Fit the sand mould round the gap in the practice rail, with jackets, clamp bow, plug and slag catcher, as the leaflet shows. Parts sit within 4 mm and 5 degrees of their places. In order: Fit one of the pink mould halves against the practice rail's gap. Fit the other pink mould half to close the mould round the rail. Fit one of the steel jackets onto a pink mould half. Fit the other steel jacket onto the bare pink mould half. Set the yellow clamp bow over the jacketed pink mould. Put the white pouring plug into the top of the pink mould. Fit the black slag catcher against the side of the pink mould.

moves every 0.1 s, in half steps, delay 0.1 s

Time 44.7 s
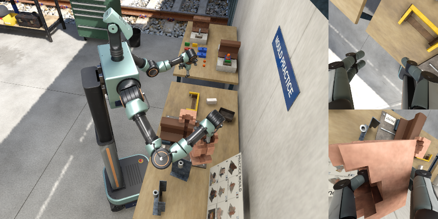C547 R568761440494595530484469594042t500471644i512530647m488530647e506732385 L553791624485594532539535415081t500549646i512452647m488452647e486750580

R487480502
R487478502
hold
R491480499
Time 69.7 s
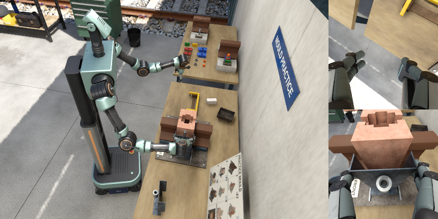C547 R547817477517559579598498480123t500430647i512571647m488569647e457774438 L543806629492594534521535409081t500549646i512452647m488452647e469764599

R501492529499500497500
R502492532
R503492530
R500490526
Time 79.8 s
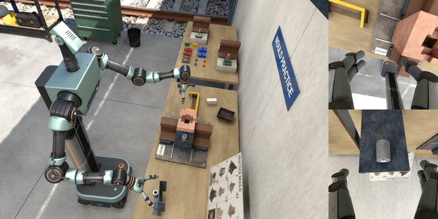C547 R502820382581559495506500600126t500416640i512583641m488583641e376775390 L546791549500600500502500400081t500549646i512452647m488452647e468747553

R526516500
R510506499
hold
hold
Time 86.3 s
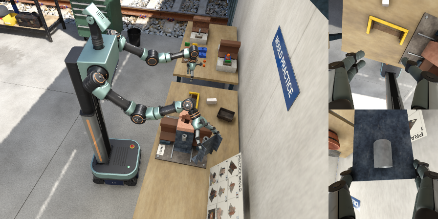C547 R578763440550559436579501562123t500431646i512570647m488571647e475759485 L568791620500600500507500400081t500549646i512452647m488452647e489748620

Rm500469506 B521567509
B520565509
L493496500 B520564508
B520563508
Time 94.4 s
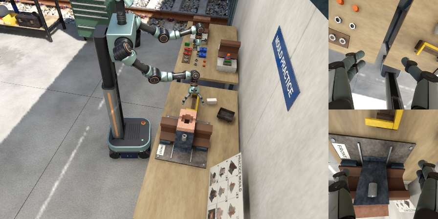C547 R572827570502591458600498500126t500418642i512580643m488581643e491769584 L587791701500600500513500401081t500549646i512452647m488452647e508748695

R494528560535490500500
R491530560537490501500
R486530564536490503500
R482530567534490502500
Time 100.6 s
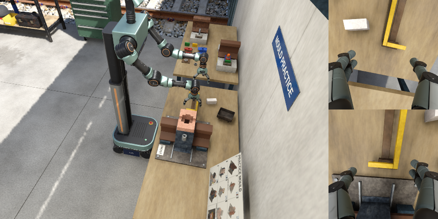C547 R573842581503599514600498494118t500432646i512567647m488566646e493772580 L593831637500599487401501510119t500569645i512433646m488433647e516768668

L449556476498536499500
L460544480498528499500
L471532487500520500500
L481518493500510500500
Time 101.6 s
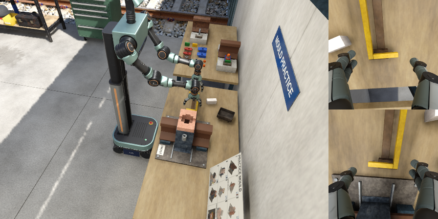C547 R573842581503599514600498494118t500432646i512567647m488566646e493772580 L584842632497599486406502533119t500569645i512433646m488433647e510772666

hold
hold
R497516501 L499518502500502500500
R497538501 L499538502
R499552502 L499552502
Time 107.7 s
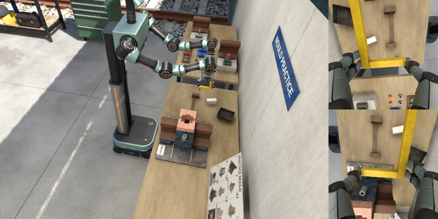C547 R592788578502599513600499493090t500446646i512555647m488552646e512750575 L602788628497599486406502533090t500554646i512446647m488449647e530749661

B496471500
B494462500
B493454499
L494492494 B492448499
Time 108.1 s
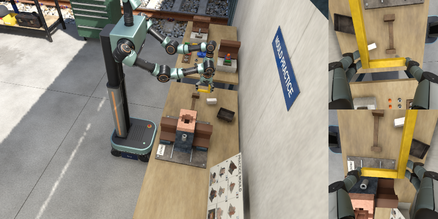C547 R586788562502599514600499493090t500446646i512555647m488552646e507750560 L597788613497599486406501533090t500554646i512446647m488449647e524749646

R496494500 B492442500
B491438500
B490434499
B490433499
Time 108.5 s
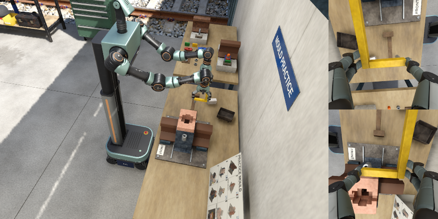C547 R577788537502599513600499493090t500446646i512555647m488552646e497750534 L588788587497599486406501534090t500554646i512446647m488449647e515749620

B490433500
B490433500
B490437500
B491440499
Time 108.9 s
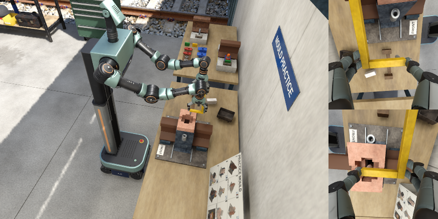C547 R567788508503599514600498493090t500446646i512555647m488552646e487750507 L577788559497599486406501534090t500554646i512446647m488449647e505749593

B492446499
B493454500
B494460500
B496470500
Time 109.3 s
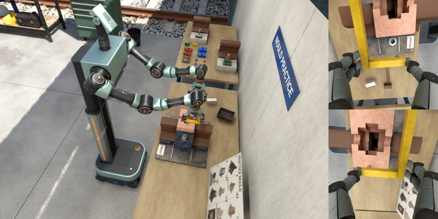C547 R559788487503599514600498493090t500446646i512555647m488552646e480750486 L570788538497599487406501534090t500554646i512446647m488449647e498749572

B497479499
B498488500
hold
hold
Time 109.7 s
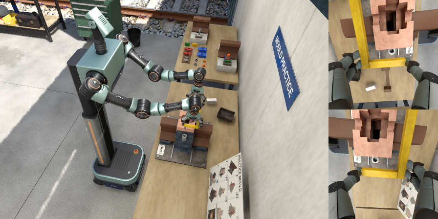C547 R557788482503599514600498493090t500446646i512555647m488552646e478750481 L568788533497599487406501534090t500554646i512446647m488449647e496749567

hold
hold
hold
hold
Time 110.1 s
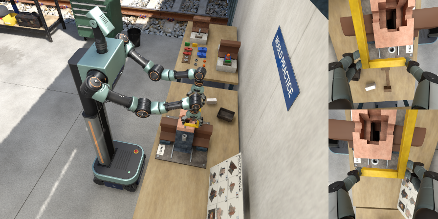C547 R557788483502599514600499493090t500446646i512555647m488552646e478750481 L568788534497599486406501534090t500554646i512446647m488449647e496749567

hold
hold
hold
R504484500 L503484502
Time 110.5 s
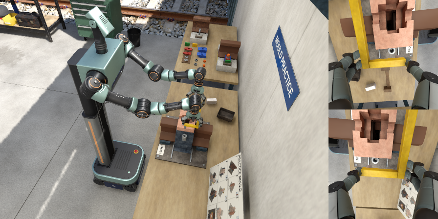C547 R557788483503599514600498493090t500446646i512555647m488552646e478750481 L568788533497599486406501534090t500554646i512446647m488449647e496749567

R510476499 L507478500
R506484499 L502486501498498499500
R494504501 L493504503
R491528504 L491528504
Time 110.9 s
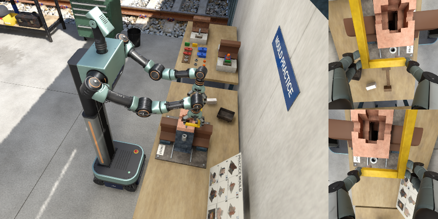C547 R559787482502599514600499493090t500446646i512555647m488552646e479748480 L569787533497599486406502533090t500554646i512446647m488449647e497748567

R493548503 L493548503
R494562501 L493564503
R496562500 L497564501
R496550500 L497550501
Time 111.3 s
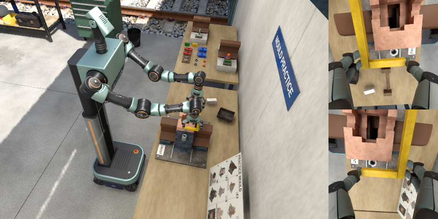C547 R559798483502599514600499493090t500446646i512555647m488552646e478750480 L569798534497599486406502533090t500554646i512446647m488449647e496751568

R494534501 L494532501
R494510501 L494510501
hold
hold
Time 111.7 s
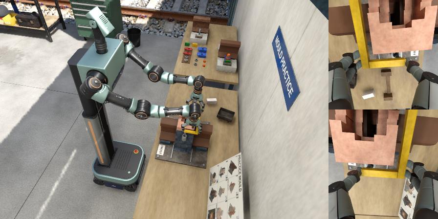C547 R559805483503599514600498493090t500446646i512555647m488552646e477752480 L569805534497599486406502533090t500554646i512446647m488449647e495752568

hold
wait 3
L493494500
hold
hold
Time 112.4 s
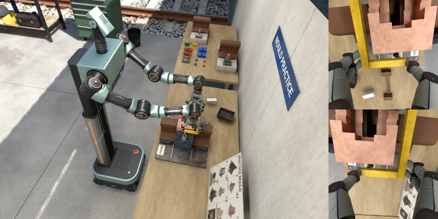C547 R559805483502599514600498493090t500446646i512555647m488552646e477752480 L569805534497599486406502533090t500554646i512446647m488449647e495752568

hold
R496502500 L496502500
R496510500 L496510500
R496518500500500500500 L496516500
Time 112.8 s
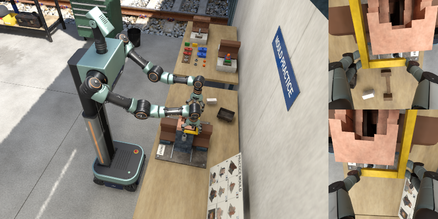C547 R558807483502599514600499493090t500446646i512555647m488552646e477752480 L569807533497599486406502533090t500554646i512446647m488449647e495752568

R496522500 L496520500500502500500
R496520500 L496520500
R494518501 L497518501
R496512502 L494514501501500498500
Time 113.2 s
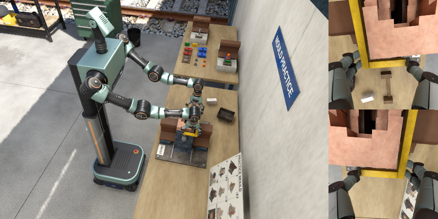C547 R559812482502599514600499493090t500446646i512555647m488552646e477752480 L569813533496599486406501533090t500554646i512446647m488449647e495752568

R494512501 L494510501
R494506501 L494506501
R494506501 L494504501
R494504501 L494504501
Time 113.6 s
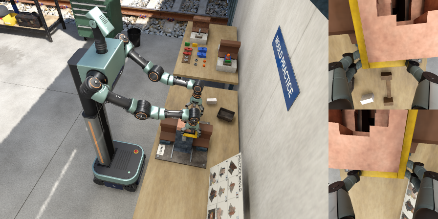C547 R558815482502599514600499493090t500446646i512555647m488552646e477752479 L569815533496599486406501533090t500554646i512446647m488449647e495752568

R496500502 L494502501
R497498501
hold
R494496501
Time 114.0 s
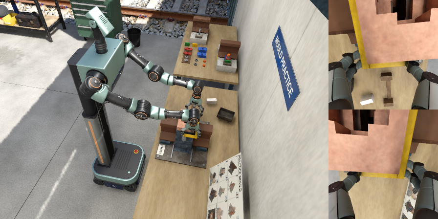C547 R559817482502599514600499493090t500446646i512555647m488552646e477751479 L569816533497599486406502533090t500554646i512446647m488449647e495752568

hold
hold
R494500501t500532497i500475499m500473498 L494500501t500467497i500527499m500526498
Rt500511500i500492500m500491500 Lt500489500i500509500m500509500
Rt500499500i500501500m500501500 Lt500501500i500499500m500499500
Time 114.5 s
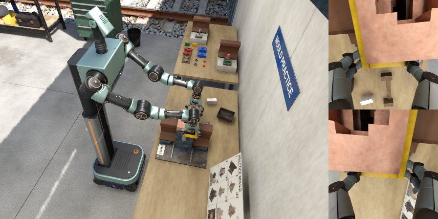C547 R559817482503599514600498493090t500446646i512555647m488552646e477752479 L569817533497599486406502533091t500555645i512446647m488449647e495752569

Rt500498500i500502500m500502500 L497500501t500502500i500498500m500498500
Rt500497500i500503500m500503500 L497500501t500503500i500497500m500497500
R497496501t500497500i500504500m500504500 L496496502t500503500i500496500m500496500
R497474501t500488499i500512500m500511500 L496474502t500512499i500489500m500488500
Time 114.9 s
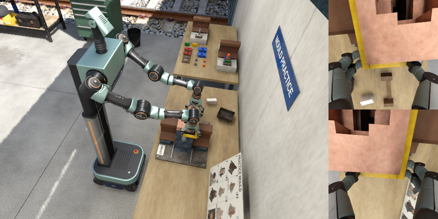C547 R558817483502599514600498493097t500442645i512558647m488555646e477751479 L569817533497599486406501533097t500558645i512443646m488446647e496751568

R496450500t500489500m500511500 L494450501t500512500
R493442500t500493500i500505500 L494442501t500507500i500495500
R494452501i500499500 L494452501
R497470501 L497468501t500498500
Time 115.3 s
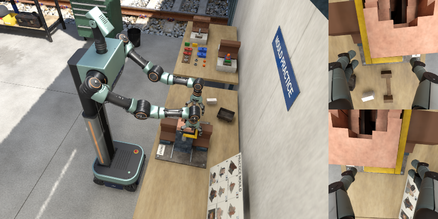C547 R558809482503599514600498493118t500432645i512568647m488565646e477752480 L569809533497599486406502533118t500569645i512433646m488435647e495752568

R497488501 L497488501
hold
hold
R492490474497500501500 L497480505500502500500t500495500i500504500m500504500
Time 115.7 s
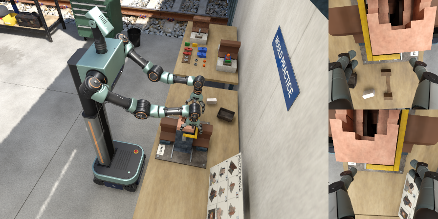C547 R558805482502599514600498493117t500432645i512566647m488566646e477752480 L569806533497599486406501533116t500567645i512434647m488435647e495752568

R490480447494500501500 L497466512501504498500t500488500i500512500m500511500
R487472422494500501500 L499476537505512496500i500512500m500511500
R485468411493500503500 L495502561509522496500t500491500i500512500m500511500
R483466402492500502500 L494524583513528494500t500495500i500512500m500511500
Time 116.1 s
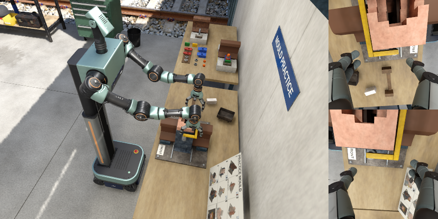C547 R557801470501599510600499493117t500432645i512566647m488566646e477751473 L569802539498599489408502540095t500557645i512445647m488444647e494754571

R483466405490500501500 L491538591512532491500t500495500i500512500m500511500
R482466407490500501500 L482550590512534491500t500495500i500512500m500511500
R481466409490500501500 L474558585512534491500t500493500i500512500m500512500
R484472427492500502500 L469562577514534490500t500491500i500505500m500505500
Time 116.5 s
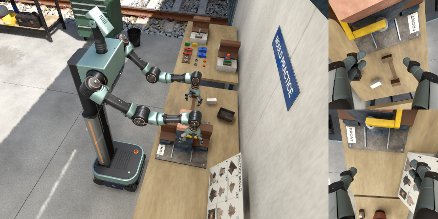C547 R554795451501600504600500493117t500432645i512566647m488566646e476750465 L567810555501600497419503558079t500552645i512457647m488455647e490763577

R488480448 L467564573512534488500t500491500i500505500m500505500
R492490474 L465566568511534490500t500491500m500504500
L462568568512534488500t500500501i500501500m500501500
L462568566510534487500t500491499i500509499m500509499
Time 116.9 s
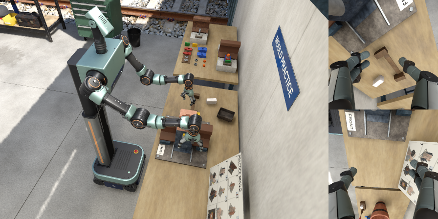C547 R552791439500600501600500493117t500432645i512566647m488566646e476748459 L560826573511599505439502579060t500541645i512464647m488463647e474778588

L461566563510534487500t500497500i500501500m500502500
L460566565510534487500t500490499i500507499m500508499
L458566564508532486500t500499500i500497500m500498500
L467550550506526490500
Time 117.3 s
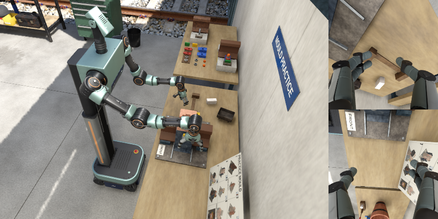C547 R552791439499600501600501493117t500432645i512566647m488566646e476748459 L552841588522597508462500593049t500535645i512469646m488469646e458785599

L476536535504518493500
L488518519502510497500
hold
hold
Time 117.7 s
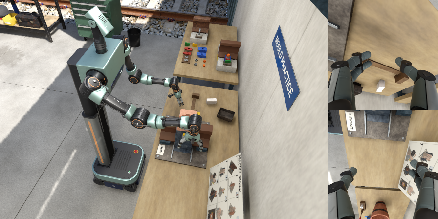C547 R552791439500600501600501493117t500432645i512566647m488566646e476748459 L548848594527596508473499596053t500536645i512466646m488466646e454786603

hold
hold
hold
hold
L500498500
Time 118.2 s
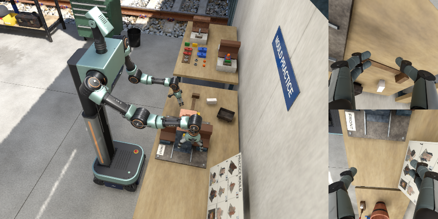C547 R552791439500600501600500493117t500432645i512566647m488566646e476748459 L548848594527596508473499596053t500536645i512465646m488466646e454786603

hold
hold
hold
B501502499
B506509496
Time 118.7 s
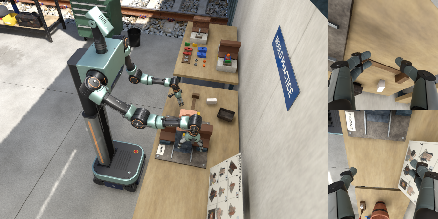C547 R552791439500600501600501493117t500432645i512566647m488566646e476748459 L548848594527596508473499596053t500536645i512465646m488466646e454786603

B512518492
B518528487
B524536484
B529543481
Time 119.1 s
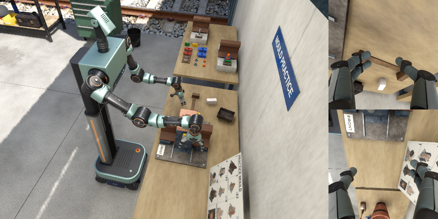C547 R556791441500600501600500490117t500432645i512566647m488566646e483747466 L557847597528596508476499597053t500536645i512465646m488466646e466786611

B533548478
B536552476
B537553476
B537554475
